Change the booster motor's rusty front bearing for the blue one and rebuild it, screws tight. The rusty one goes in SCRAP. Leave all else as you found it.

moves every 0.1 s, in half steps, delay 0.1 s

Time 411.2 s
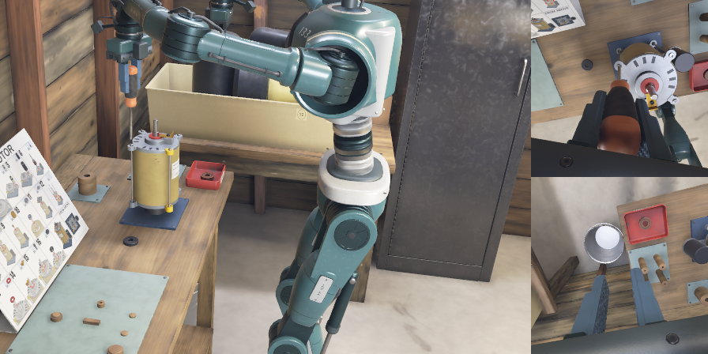C526 R480636734500600500489500401025e538592779 L430640648501600499552500586029e470588585

hold
L498494501
L498486499499492502500
L500484500501452502500
L501492498500408500500e502488499
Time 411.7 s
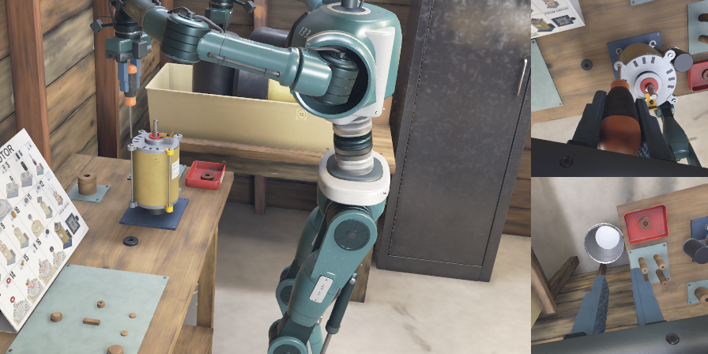C526 R480636734500600500489500401025e538592779 L429639648501600500550500587029e470588585

L501498498501386498500e502488501
L500500500500382500500
L500500500500382500500e504486499
L500500500500380500500
L502498501500380500500
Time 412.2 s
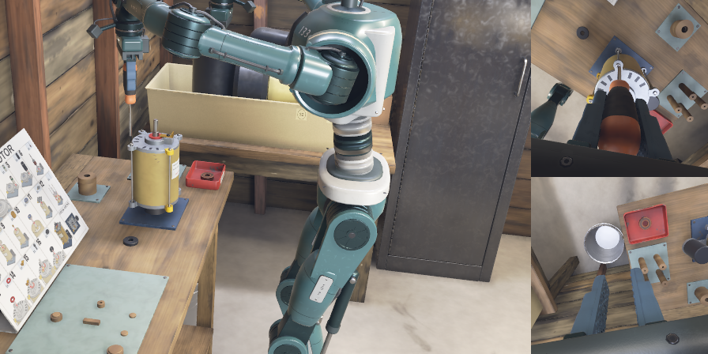C526 R480636734500600500489500401025e538592779 L430638648500600500458500591029e470585585

L502500501500382500500e504486499
L501500498500382500500
L502500501500380500500e506484502
L502500501502380501500
L500500500500380500500e505484504
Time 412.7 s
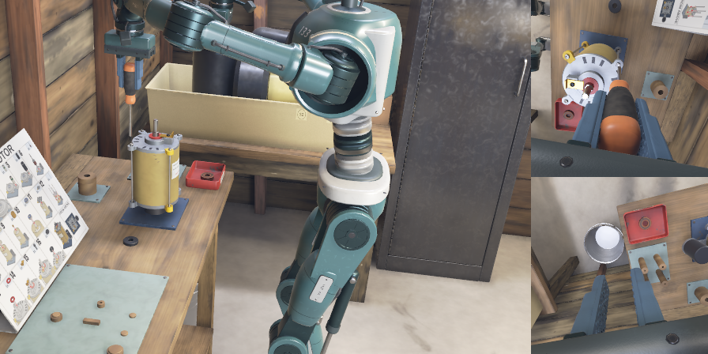C526 R480636734500600500489500401025e538592779 L430638648499600500400499505029e471581585

L500500500501380498500
L500498500501380498500e507482506
L502500501500380500500
L499500502500380500500e509480507
L501502502500382500500
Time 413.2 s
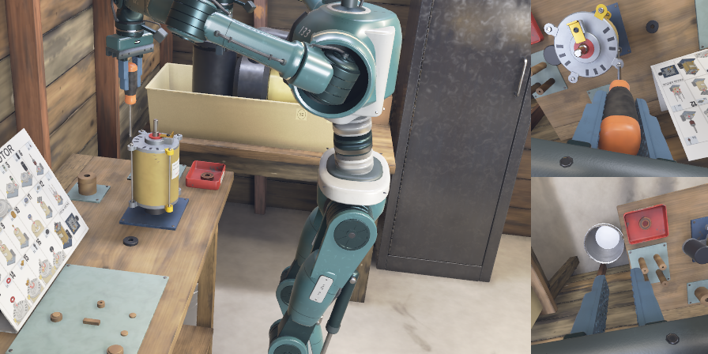C526 R480636734500600500489500401025e538592779 L430638648500600500450499414029e473577586

L500502500500380500500
L500502500500380500500e508484508
L500502500502382501500
L499500502500382500500e509480511
L500502500500388500500
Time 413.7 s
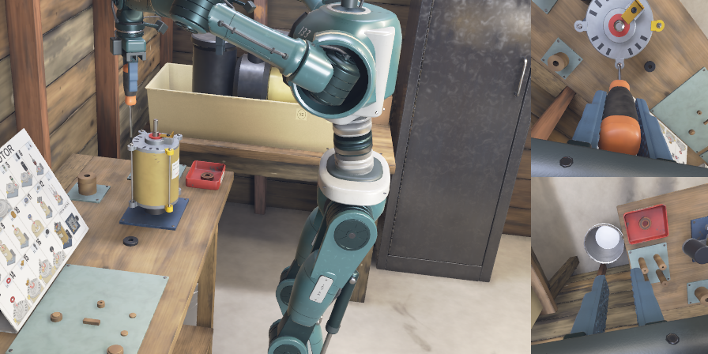C526 R480636734500600500489500401025e538592779 L430639648500600499553500415029e474573589

L498508499500428500500
L500514500500480500500
L500512500500544500500
L500506500499592502500e494514492
L500506500500616500500
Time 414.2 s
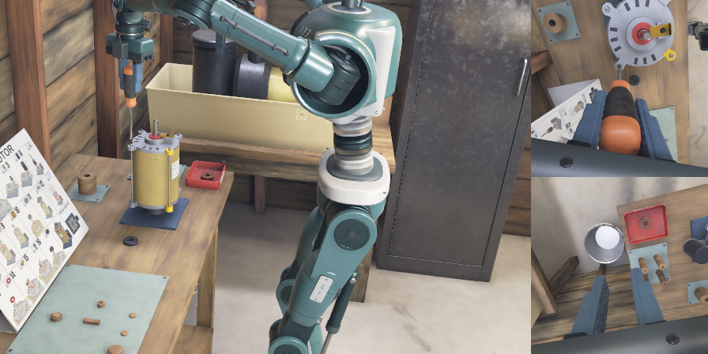C526 R480636734500600500489500401025e538592779 L430640648500600499582499443029e475572590

L499506498500622500500e493518490
L499506498500622500500
L499506498500622500500e493518490
L498506499499622502500
L498506499499622502500e494516490
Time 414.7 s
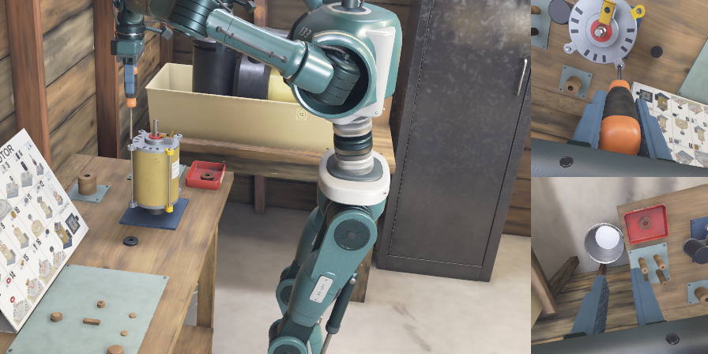C526 R480636734500600500489500401025e538592779 L430640648500600499490499401029e473576587

L498506499500620500500
L496506499500622500500e493520494
L496506499502622501500
L496506499501622502500e496514493
L498506499501620502500
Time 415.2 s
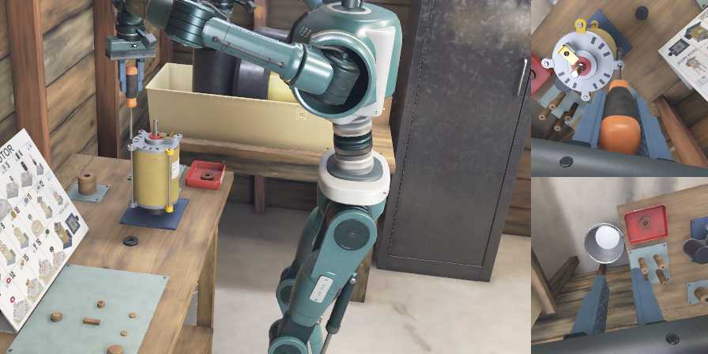C526 R480636734500600500489500401025e538592779 L430640648500600500407500463029e471581585

L496506501499622502500
L496506501499622502500e497512497
L496506499502622501500
L498506499502622501500
L498506501501622502500e497512497
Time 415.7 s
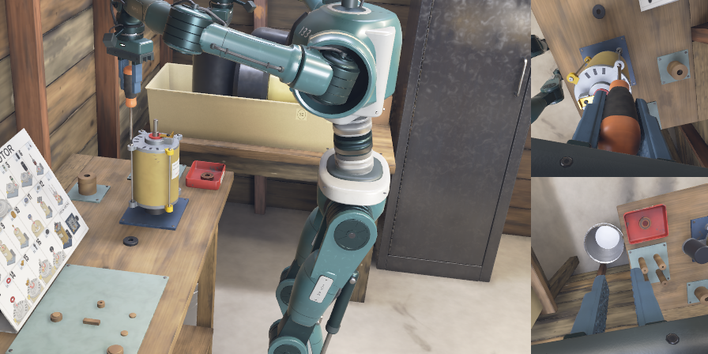C526 R480636734499600500489500401025e538592779 L430641648501600500424500565029e471584585

L498506501499622502500
L498506501499620502500
L498504501502622501500e496512499
L498504501502614501500
L498504501502574501500
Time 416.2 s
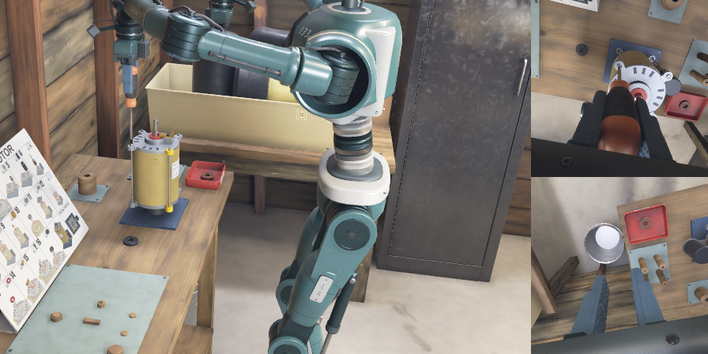C526 R480636734500600500489500401025e538592779 L430641648501600500522500598029e470587585

hold
hold
hold
L498494499501502502500
L498486499501494502500
L498484499502452501500e502488499
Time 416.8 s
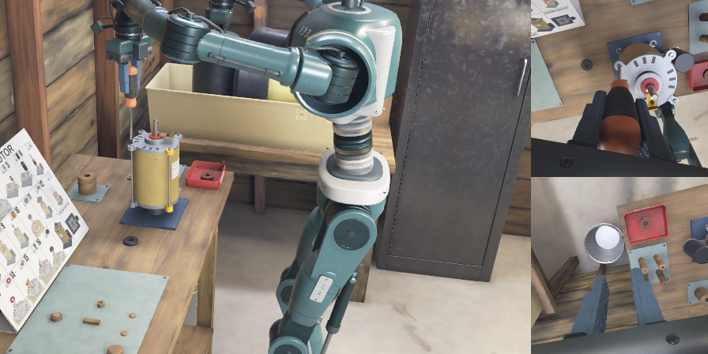C526 R480636734500600500489500401025e538592779 L430640648501600500552500585029e470588585

L500492500500408500500e504486501
L500498500500386500500e504486501
L500500500500382500500
L502500499501382498500e502490499
L502500499501380498500
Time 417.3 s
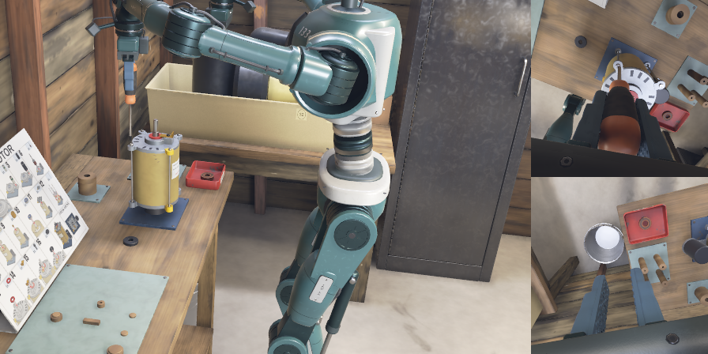C526 R480636734500600500489500401025e538592779 L430639648500600500478500598029e470585585

L500500500500380500500e504486501
L500500500500380500500
L502498501500380500500e506482502
L502500501500380500500
L500500500500382500500
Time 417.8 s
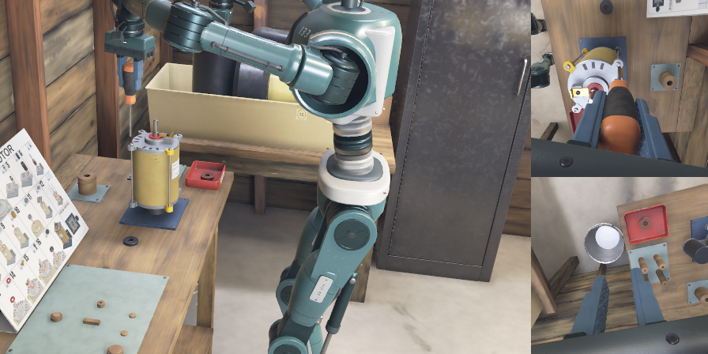C526 R480636734500600500489500401025e538592779 L430639648500600501403500526029e471582585

L500500500501382498500e505484504
L500498500502380499500
L500498500500380500500
L502502501500380500500e506484508
L499500502500380500500
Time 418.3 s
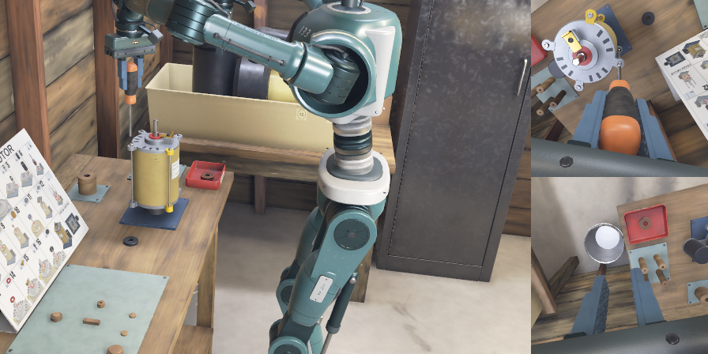C526 R480636734500600500489500401025e538592779 L430639648500600500432500427029e472578586

L501500502500380500500e508480508
L500502500500382500500
L500502500500382500500e508482508
L500502500500380500500
L500500500500380500500e509480511
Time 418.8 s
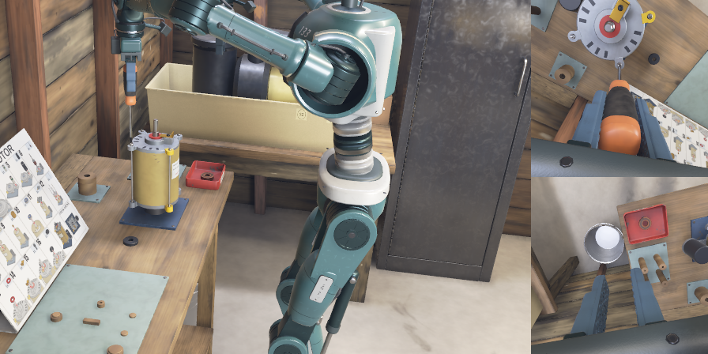C526 R480636734500600500489500401025e538592779 L430639648500600499533499405029e474574588

L500504500500388500500
L498508499502428501500
L500514500500480500500
L500512500500544500500
L500508500499594502500e493514494
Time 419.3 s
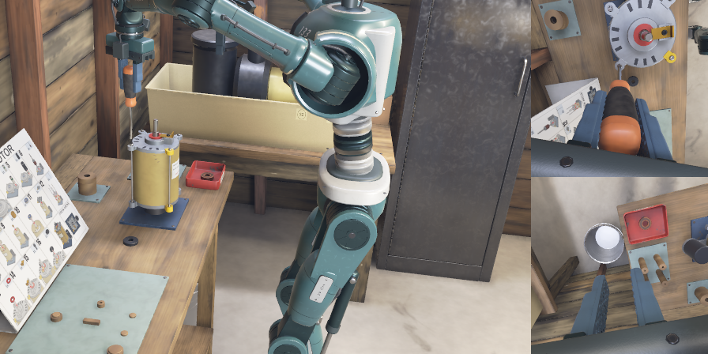C526 R480636734500600500489500401025e538592779 L430640648500600500588499452029e475571590

L500508500500616500500e493518490
L498506499500620500500e493518488
L498506499500622500500
L499506498500624500500e493520488
L499506498501622502500
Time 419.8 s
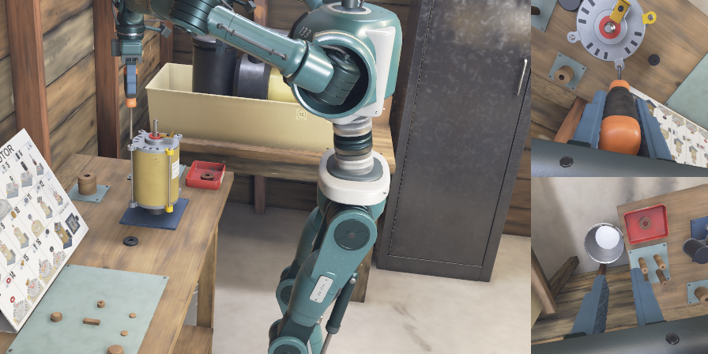C526 R480636734500600500489500401025e538592779 L430640648500600499511499401029e473575588

L498506499501622502500e496514486
L498506499500620500500
L496506501499622502500
L498506499499622502500e494518492
L496506499502622501500
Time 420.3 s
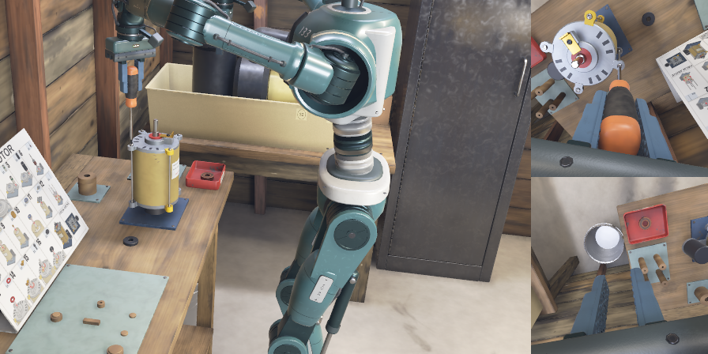C526 R480636734500600500489500401025e538592779 L430641648500600500417500444029e472580586

L496506499502620501500e495514495
L496506501499622502500
L498506501499622502500
L498506501501622502500e497512495
L496506499502622501500
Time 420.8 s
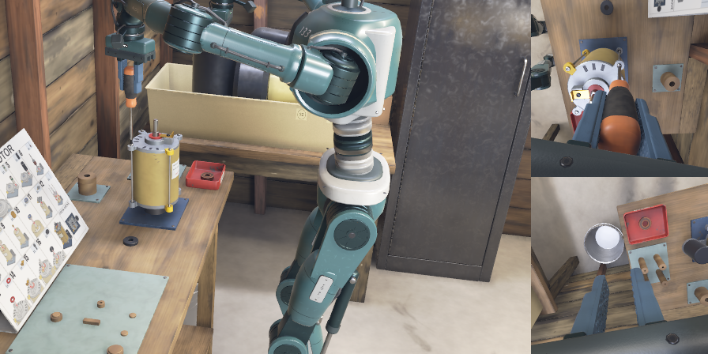C526 R480636734500600500489500401025e538592779 L430641648500600500412500547029e471584585

L498506501502622501500
L498506501499622502500e496514499
L498506501501622502500
L498506501502622501500e499510498
L498506501502614501500
